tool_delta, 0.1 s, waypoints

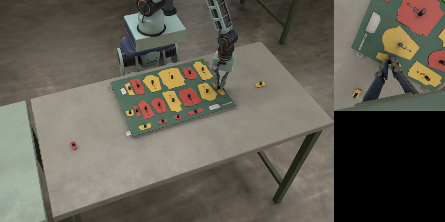R 278 1194 1208, 0 100 0, -93 0 37, 11. Base. Camera 1222, 1 76 66, 100 -2 0

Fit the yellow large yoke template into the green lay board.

R500500499500500500489
